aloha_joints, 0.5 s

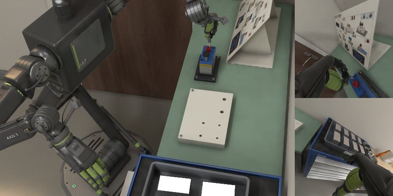R joints 13 82 9 125 76 -82 34, 401 -375 203, 0 0 -100, 100 0 0, 96, tips 15 -12 123, 21 106 124, 4 106 125, -13 107 122, -28 104 102. L joints 131 58 -133 117 85 -108 145, 388 387 161, -2 2 -100, 12 -99 -2, 18, tips 15 -32 124, 24 -64 125, 5 -65 125, -10 -43 56, -22 -42 51. Torso joints 419. Base. Camera 1031 -796 1302, -44 51 -74, 82 57 -10
[2.279, 1.009, -2.317, 2.035, 1.483, -1.877, 2.524, 0.18, 0.015, -0.032, 0.124, 0.024, -0.064, 0.125, 0.005, -0.065, 0.125, -0.010, -0.043, 0.056, -0.022, -0.042, 0.051, 0.229, 1.437, 0.164, 2.181, 1.323, -1.435, 0.589, 1.00, 0.015, -0.012, 0.123, 0.021, 0.106, 0.124, 0.004, 0.106, 0.125, -0.013, 0.107, 0.122, -0.028, 0.104, 0.102, 0.419, 0.000, 0.000, 0.000]

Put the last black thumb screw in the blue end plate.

[2.251, 1.010, -2.323, 2.041, 1.465, -1.857, 2.542, 0.03, 0.016, -0.051, 0.117, 0.022, -0.055, 0.122, 0.005, -0.054, 0.120, -0.011, -0.044, 0.055, -0.022, -0.042, 0.051, 0.230, 1.437, 0.163, 2.181, 1.323, -1.435, 0.589, 1.00, 0.015, -0.012, 0.123, 0.021, 0.106, 0.124, 0.004, 0.106, 0.125, -0.013, 0.107, 0.122, -0.028, 0.104, 0.102, 0.419, 0.000, 0.000, 0.000]
